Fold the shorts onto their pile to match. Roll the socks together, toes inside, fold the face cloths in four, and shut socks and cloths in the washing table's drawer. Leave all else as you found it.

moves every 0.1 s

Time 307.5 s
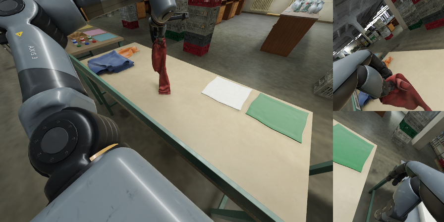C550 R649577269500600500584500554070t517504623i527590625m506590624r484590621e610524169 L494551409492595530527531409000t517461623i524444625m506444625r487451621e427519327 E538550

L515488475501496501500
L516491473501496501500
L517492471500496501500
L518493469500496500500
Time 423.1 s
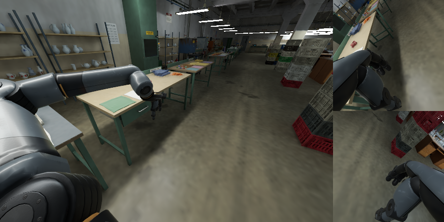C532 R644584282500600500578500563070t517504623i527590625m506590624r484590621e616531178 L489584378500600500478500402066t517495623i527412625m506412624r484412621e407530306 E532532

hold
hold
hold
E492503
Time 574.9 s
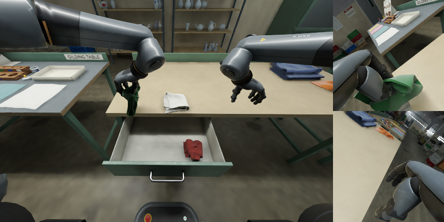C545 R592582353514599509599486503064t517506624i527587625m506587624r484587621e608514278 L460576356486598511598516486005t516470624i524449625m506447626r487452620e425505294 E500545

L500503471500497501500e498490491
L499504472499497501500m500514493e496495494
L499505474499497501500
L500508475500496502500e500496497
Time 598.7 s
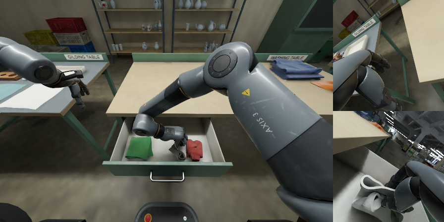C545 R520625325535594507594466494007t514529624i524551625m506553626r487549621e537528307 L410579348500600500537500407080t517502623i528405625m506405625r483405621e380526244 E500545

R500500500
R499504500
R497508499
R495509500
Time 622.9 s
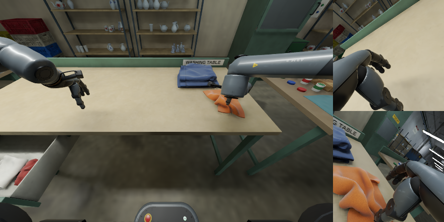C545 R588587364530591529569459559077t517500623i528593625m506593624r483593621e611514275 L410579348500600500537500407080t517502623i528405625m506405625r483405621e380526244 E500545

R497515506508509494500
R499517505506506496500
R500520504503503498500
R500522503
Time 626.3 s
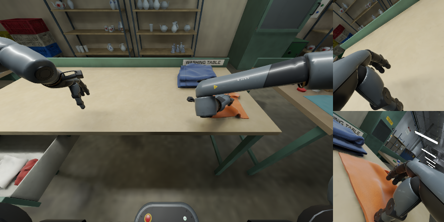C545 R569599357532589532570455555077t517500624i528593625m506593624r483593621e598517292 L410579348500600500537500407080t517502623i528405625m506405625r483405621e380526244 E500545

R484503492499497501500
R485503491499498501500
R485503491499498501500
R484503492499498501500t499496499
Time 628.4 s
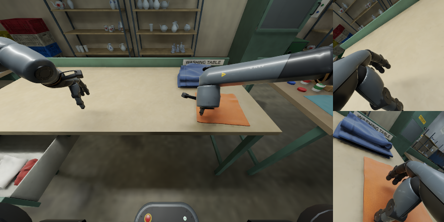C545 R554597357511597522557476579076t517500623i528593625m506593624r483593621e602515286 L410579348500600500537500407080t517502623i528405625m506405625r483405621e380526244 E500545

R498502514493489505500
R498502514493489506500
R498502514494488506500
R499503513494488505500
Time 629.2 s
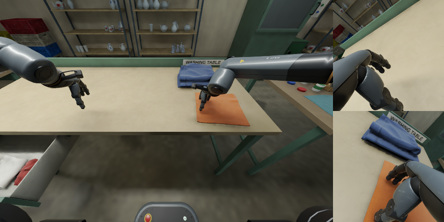C545 R552601369492600502526500597076t517500623i528593625m506593624r483593621e607521285 L410579348500600500537500407080t517502623i528405625m506405625r483405621e380526244 E500545

R500513506500493500500
R500506502
hold
Rm500501501
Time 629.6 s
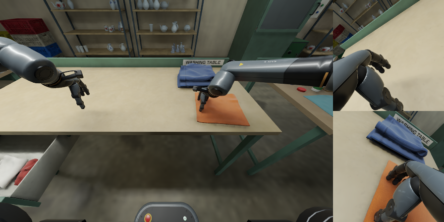C545 R552604371492600502520500598076t517500623i528593625m506592624r483593621e608522286 L410579348500600500537500407080t517502623i528405625m506405625r483405621e380526244 E500545

hold
R494503499m500502501
R485503498
R479503498e489496510
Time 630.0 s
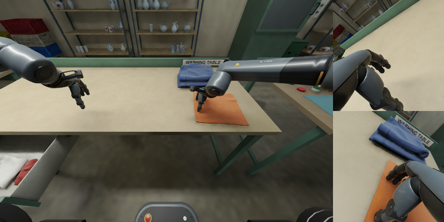C545 R549604371492600502520499598077t517500623i528593625m506594624r483593621e606522287 L410579348500600500537500407080t517502623i528405625m506405625r483405621e380526244 E500545

R476503497499499501500e487496511
R475503497
R475503497499499500500
R474503497
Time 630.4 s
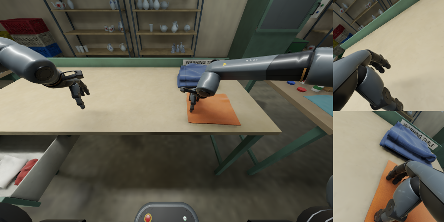C545 R537604370492600502518499598077t517500623i528593625m506594624r483593621e600521292 L410579348500600500537500407080t517502623i528405625m506405625r483405621e380526244 E500545

R472503497m500499501
R471503496t499500501
R470503496499499500500
R470503496
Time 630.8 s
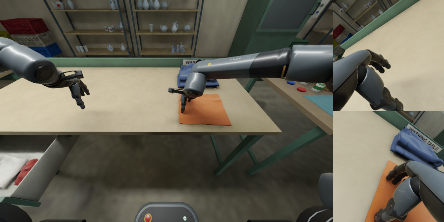C545 R525604368492600502518499598077t516500624i528593625m506594625r483593621e593521297 L410579348500600500537500407080t517502623i528405625m506405625r483405621e380526244 E500545

R470503497499499501500
R470503497t501503500i500498500m500499500r500495500
R469504496499499500500t501508501i500496501m500498500
R469504496t501514501i500493501m500496500e476500510
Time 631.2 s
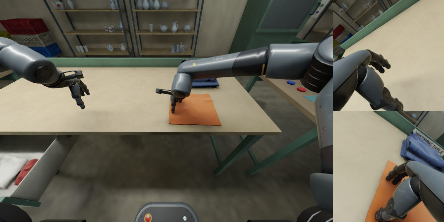C545 R512604367492600502516499599071t517505624i528590625m506593624r484589621e584521302 L410579348500600500537500407080t517502623i528405625m506405625r483405621e380526244 E500545

R469503497499499500500t501510500r500498500e476500509
R470503497t500504500i500498500m500498500r500498500e477502509
R470504497500499501500t500499499i500499499m500498500r500496500
R471504496t500497499i500499499m500498500r500495500
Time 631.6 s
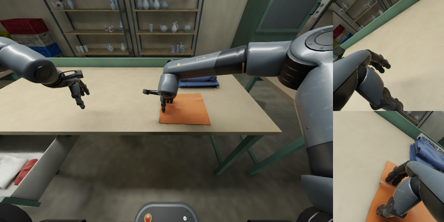C545 R499604366491600502515499599061t517511624i527587625m506590624r484586621e574521306 L410579348500600500537500407080t517502623i528405625m506405625r483405621e380526244 E500545

R471503496
R472503497499499500500t500499500i500498500m500497501r500495500
R473503497m500497501
R474503497r500497500
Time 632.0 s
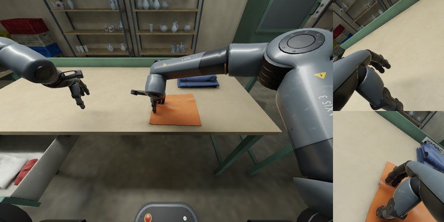C545 R487604365492600501514500599060t517509624i527585625m506586624r484581621e565523308 L410579348500600500537500407080t517502623i528405625m506405625r483405621e380526244 E500545

R475503497500499500500r500498500
R477504497
R478503497
R485503498
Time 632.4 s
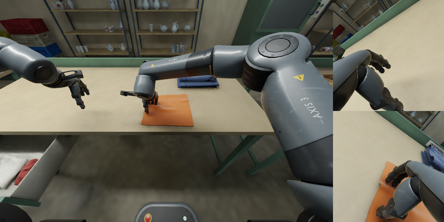C545 R477604364492600502513499599059t516509624i527584625m506586624r484580621e557524309 L410579348500600500537500407080t517502623i528405625m506405625r483405621e380526244 E500545

hold
R499503499
hold
Lt500498500m500501500r500502500
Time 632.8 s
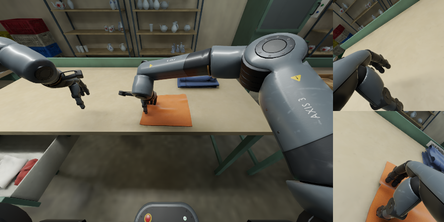C545 R477604364492600502513499599059t516509624i527584625m506586624r484580621e555525309 L410579348500600500537500407080t517502623i528405625m506405625r483405621e380526244 E500545

R499495500t501508500i500495500m500497500 L503500503t500492500i499506500m500506500r501507500
R500484501t501519498i499489499m500494499 L507500508t500487500i499511500m500512500r501512500
R503480503t502528495i499484498m500491499r500498500 L512500512500501500500t500494500i499511500m500512500r501511500
R507483504500499500500t500495500i500502500m500499500r500502500 L516500514500503499500t500495500i500504500m500505500r500505500
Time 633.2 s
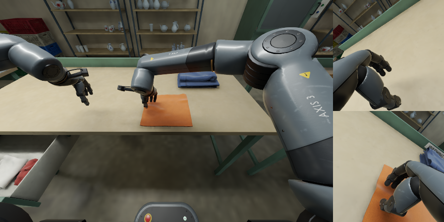C545 R477598365492600501513500599029t518530621i526572624m506579624r485579621e557523308 L414579351500600499536499407059t517492623i527416625m506416625r484417621e381523248 E500545

R513487506500498500500 L519501516501504499500t499500500r500502500
R517490508t499482502 L517503515501504499500t500491500i500504500m500502500
L510502508t500499500i500501500m500501500
L503500502t501490499i500506499m500504499
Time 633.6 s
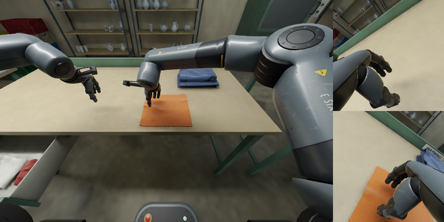C545 R482595367491600501511500599053t517512624i527581625m506582624r484582621e561521307 L419580356501600500532499405053t517487624i527418625m506417625r484417621e384519254 E500545

Lt500502500i500501500m500501500
hold
R501500500 Li500498500
hold
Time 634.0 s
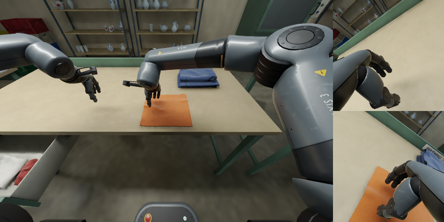C545 R482595367492600501511500599053t517512624i527581625m506582624r484582621e562521308 L419580356501600500532500405053t517488624i527419625m506418625r484417621e384519254 E500545

R503499501 L502500501
R512498505 L509502507500502500500
R523497509500499500500 L518504513500503499500
R530497511 L523505516500504499500
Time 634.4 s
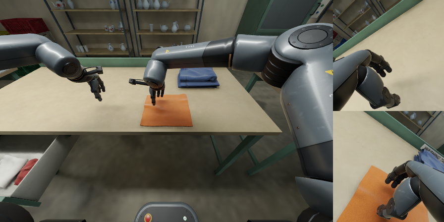C545 R489594370492600501510499599053t517512624i527581625m506582624r484582621e566521307 L425581360502600500529499404054t517488624i527418624m506418625r484417621e386517259 E500545

R532497512500499500500 L525505516501504499500
R530496512500498500500 L525505517501504499500
R529497512 L526506517501504499500
R529498513499499500500 L527507517501505499500
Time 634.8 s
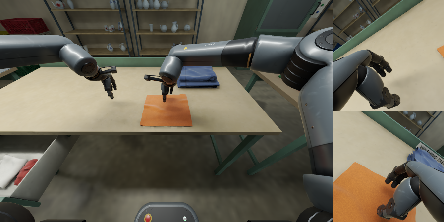C545 R503592375492600501508500600053t517512624i527581625m506582624r484582621e577521305 L436584368504600500522500403054t517489624i527418624m506418625r484417621e391515269 E500545

R528499514499498500500 L528508518501505499500
R526499513 L529508518501505499500e518496524
R524500512500499500500 L530509517501505499500e519497524
R522501512500498500500 L530509517501505498500e519500523
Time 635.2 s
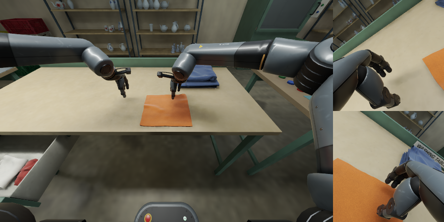C545 R514592381492600500506500600053t517512624i527581625m506582624r484582621e584523303 L449588375505600501515500401054t517489624i527418624m506418625r484417621e399513280 E500545

R521502513500498500500 L530509517500504498500
R519503513500498501500 L529510516500504499500
R518503512 L529510515501505499500
R517505511500499500500 L529510514501504499500
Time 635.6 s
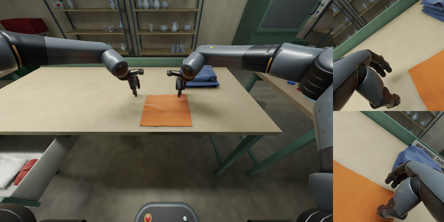C545 R522594386491600500503500600053t517512624i527581625m506582624r484582621e588526302 L462592382507600500508500400054t517489624i527418624m506418625r484417621e407515290 E500545

R515505510500498500500 L528510514501504499500
R512506510 L527510513501504499500
R510506509500499500500 L525510512500504499500
R508506508500499500500 L523509511500503499500
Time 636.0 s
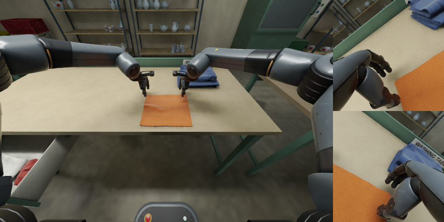C545 R527596390491600500501501600053t517512624i527581625m506582624r484582621e590529302 L472596388508600500503499400054t517489624i527418624m506418625r484417621e415519298 E500545

R506505507501499500500 L520508509501503499500
R504503504501499500500 L511505505
L503501501
hold
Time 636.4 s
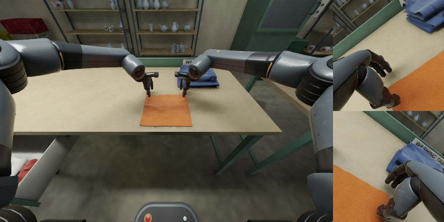C545 R529598392491600500500500600053t517512624i527581625m506582624r484582621e590531302 L478599390509600500500500400054t517489624i527418624m506418625r484417621e419522301 E500545

hold
hold
R500501500
R500505501 L500505500
R500509501 L500509499
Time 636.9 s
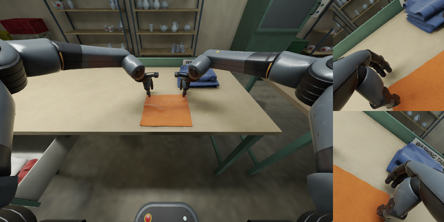C545 R529598392491600500500500600053t517512624i527581625m506582624r484582621e590531303 L478599390509600500500500400054t517489624i527418624m506418625r484417621e419522301 E500545

R500511502499500500500 L500512499499500500500
R500512502 L500512499
R500512502 L500512499
R501511501 L500511499
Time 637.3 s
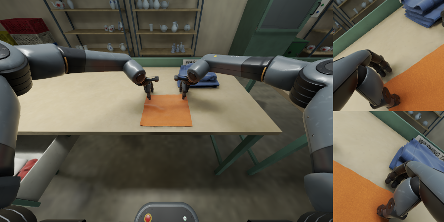C545 R529603393491600499500501600053t517512624i527581625m506582624r484582621e589534304 L478605390509600499500499400054t517489624i527418624m506418625r484417621e420524302 E500545

R500506500
L499502500
hold
hold
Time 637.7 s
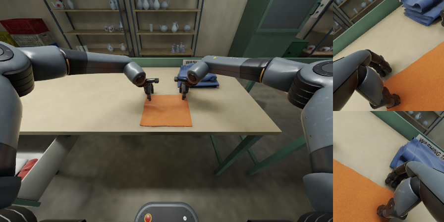C545 R529604394491600499500501600053t517512624i527581625m506582624r484582621e589534304 L478606390509600500500500400054t517489624i527418624m506418625r484417621e420525302 E500545

R500503499t500504500i500497500m500498501r500497500 L500502499t500497500i500503500m500503500r500503500
R500503498t500506500i500495500m500495500r500495500 L500502498t500495500i500505500m500505500r500505500
Rm500495500 L500502498t500495500m500505500
R501504498t500505500i500495500m500495500r500495500 L499502498t500495500i500505500m500505500r500505500
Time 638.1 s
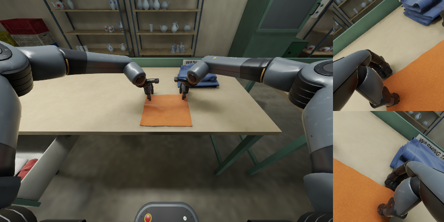C545 R529604393491600499500501600046t516515624i526577625m506578624r485577621e589534304 L478606389509600499500499400045t517485624i526422624m506423625r485422621e419524302 E500545

R501504498t500504500i500495500m500495500r500495500 L499502498t500496500i500505500m500505500r500505500
R500503498t500504500i500495500m500495500r500495500 L500502498t500496500i500505500m500505500r500505500e502495499
R500503498t500504500i500495500m500495500r500495500 L500502498t500496500i500504500m500505500r500505500
R501503498t500504500i500495500m500495500r500495500 L500502498t500496500i500504500m500505500r500505500
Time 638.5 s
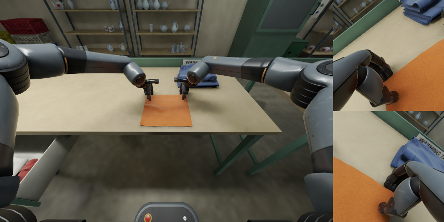C545 R529604392491600499500501600036t516519623i526571625m506572624r485571621e590534304 L478606388509600499500499400035t517481623i526428624m506429625r485428621e420523302 E500545

R501503498t501504500i500495500m500495500r500495500 L499502498499500500500t500496500i500504500m500505500r500505500
R501503498t500504500i499495500m500495500r500495500 L500502498t500496500i500504500m500506500r500505500
R501503498499500500500t500504500i499495500m500495500r500495500 L500502498t500496500i500504500m500506500r500505500
R500503498t500504500i499495500m500495500r500495500 L500502497t500496500i500504500m500506500r500505500
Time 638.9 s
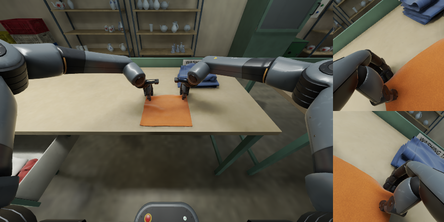C545 R529604391491600498500502600025t517523623i525565625m506566624r486565621e591533303 L478606386509600499500498400025t517476623i525433624m506436625r486434621e419522301 E500545

R500503498t500504500i499494500m500495500r500495500 L500502497t500496500i500504500m500506500r500505500
R501503498t500504500i499494500m500495500r500495500 L500502498t500496500i500504500m500506499r500505500
R501503498t500505500i499494500m500495500r500495500 L500502498t500496500i500504500m500506499r500505500
R501503498i499494500m500495500r500495500 L500502498t500496500i500505500m500506500r500505500
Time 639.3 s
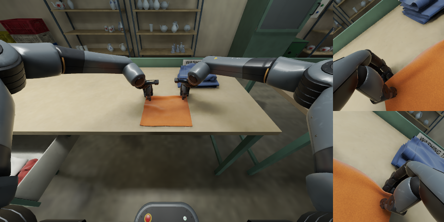C545 R529604390491600498500502600016t517527623i525558625m506560625r486560621e591533303 L478606385509600499500499400016t517472623i525437625m506442624r486440621e419522301 E500545

R501503498t500505500i499494500m500495500r500495500 L500502498t500496500i500505500r500505500
R500503498t500505500i499493499m500495500r500495500 L500502498t500496500i500505500m500505500r500505500
Rt500505500i499493499m500495500r500495500 Lt500496500i500505500m500506500r500505500
Rt500506500i499494499m500494500r500495500 Lt500496500i500505500m500506500r500505500
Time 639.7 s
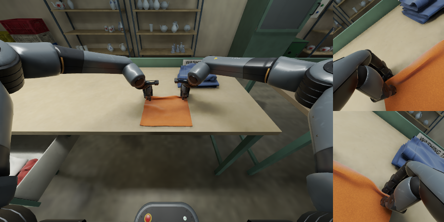C545 R529604389491600499500501600007t516530624i524552625m506555625r487553621e591533303 L478606385509600499500499400006t517468624i524443625m506448625r487446621e418521301 E500545

R501504500t501507500m500494500r500495500 L500502500t500495500i499506500r500505500
Rt501503499m500493499r500495500 Lt500494500i499506500m500504499r500505500
Rt501511497i499494498m500496498 Lt500498500i499507499
Rt503525491i499486494m500492495 Lt501490498i499507498m500505498
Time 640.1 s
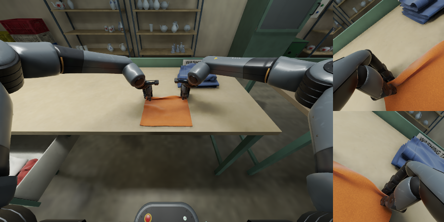C545 R529604389491600499500501600004t516531624i524551625m506552625r487548621e591533303 L478606384509600499500499400004t517469625i524447626m506450626r487452621e418521300 E500545

Rt505537484i498479490m500490494 Lt502475491i499514494m500509495r500501500
Rt506539482i498477489m500488494 Lt504463484i498520490m500512493
Rm500488493 Lt505460481i498522489m500514492
hold
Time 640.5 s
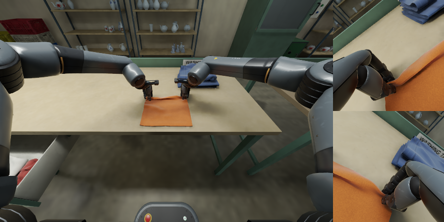C545 R529604389491600499500501600000t515534624i524549624m506552625r487547621e591533303 L478606384509600499500499400001t516467624i524449625m506450626r487452621e418521301 E500545

R501499498500500499500t506538482i498478489m500487493e500493498 L499498499
R501493496501500499500 L499492497501500500500
R501487494502500500500 L500487494502500500500
R500484491502500500500t506538482 L501483491503500500500
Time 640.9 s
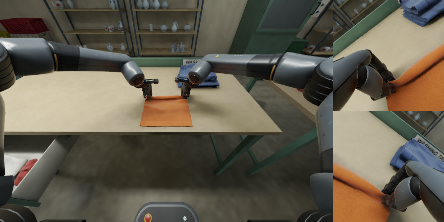C545 R529601387491600500500500600000t515534624i524549624m506552626r487547621e593530301 L478602382509600500500500400001t516466624i524449625m506449626r487452621e417519298 E500545

R500483488503500500500 L501482488503500500500
R500484485503500500500 L500484486503500500500
R500486483503500500500m500486493 L500486485503500500500
R500487483503500500500 L500488484503500500500
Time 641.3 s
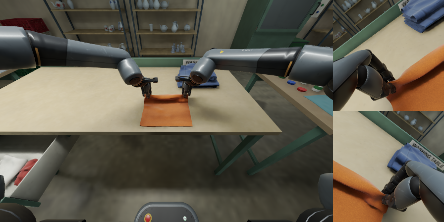C545 R529594380491599505500495600000t515534624i524549624m506553626r487547621e597525297 L478595376509599506500506400001t516466624i524449625m506449626r487452621e414513293 E500545

R500490482503500500500 L500490482503500501500
R500492481503500500500 L500492482503500501500
R500494480503500500500 L500494482503500500500
R500495481503500500500 L501495482503500500500
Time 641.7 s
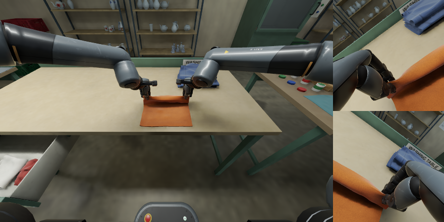C545 R529591372491599511500489599000t515534624i524549624m506552626r487547621e601521292 L478592369509599511500511401001t516466624i524448625m506449626r487452621e411509288 E500545

R500496482503500500500 L501496482503500500500t505461481e497491490
R499497483503500500500 L500498484503500500500
R499499488502500499500 L500499489502500500500
R500500495
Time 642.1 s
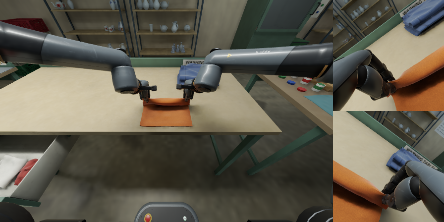C545 R529590367491599515500485599000t515534624i524549624m506552626r487547621e604520288 L478591363509599515500515401001t516466624i524448625m506449626r487452621e409506285 E500545

hold
hold
hold
hold
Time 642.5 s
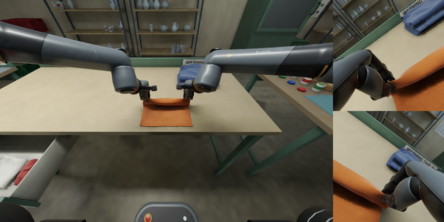C545 R529590366492599514500486599000t515534624i524549624m506552626r487547621e604520288 L478591363509599514500514401001t516466624i524448625m506449626r487452621e409506285 E500545

hold
hold
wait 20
R500501492502499500500 L500501493502500500500
R500502485504499500500 L500503486504500500500
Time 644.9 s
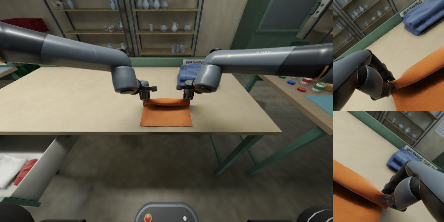C545 R529590366492599515500485599000t515534624i524549624m506553626r487547621e604520287 L478591363509599515500515401001t516466624i524448625m506449626r487452621e409506284 E500545

R500503482505500501500 L500504483505500500500
R500505481505500500500 L500505483505500500500
R501508481504500500500 L500507484505500500500
R500509482504500500500e504499495 L499509484505500501500
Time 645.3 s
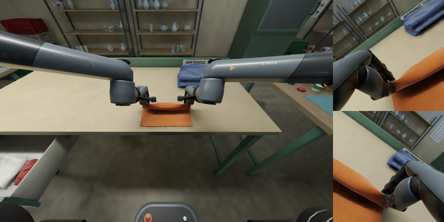C545 R529592357491597522500478597000t515534624i524549625m506553626r487547621e608520284 L477594355509597523500523403001t516466624i524448625m506449626r487452621e407506282 E500545

R500510483505500500500e502499497 L500511484505500501500i498523489
R500510484505501500500 L500511485505500500500
R500512485505501500500 L500512486504500500500
R500513487504500500500 L500513488504500500500
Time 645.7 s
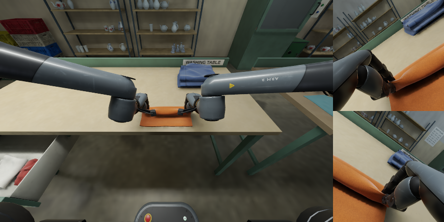C545 R529597350491595530500470595000t515535624i524549625m506553626r487547621e608521284 L477598349508595530500530405001t516466624i524448625m506449626r487452621e406508283 E500545

R500514490503500499500 L501514490504500500500
R500513492503500499500 L501513492503500500500
R500508495502500500500 L500508495502500500500
hold
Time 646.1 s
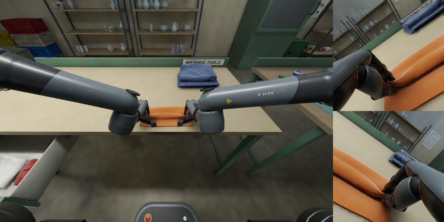C545 R529602347491594534500466594000t515535624i524549625m506553626r487547621e608523285 L478603345509594534500534406001t516466624i524448625m506449627r487452621e406511286 E500545

hold
hold
hold
hold
R500500498497500500500t506533485i499482491m500489493r500504501 L500500498497500500500t505467485i498518491m500511493r500497500
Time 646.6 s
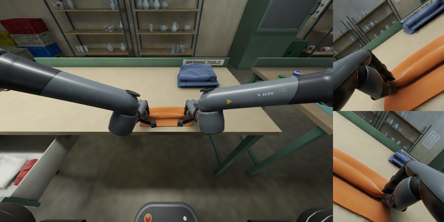C545 R529602347491594533500467594000t515535624i524549625m506553626r487547621e608523285 L478603345508594534500534406001t516466624i524448625m506449627r487452621e406511286 E500545

R500500496493500500500t503512495i500502499m500506498r499515502 L499500496493500500500t502488495i500496500m500494498r499488501e501493495
R500500496492500500500t501485500i502525502m500521499r497533502 L499500496492500500500t500515500i502476501m500476499r497470502
R500500496492500500500t501475500i503529500m500523499r497532500 L500500496492500500500t500525500i503470500m500474500r497470501
R500500496492500500500t501472500i502525499m500518499r498520498 L500500495492500500500t500528500i503474498m500480498r498480499
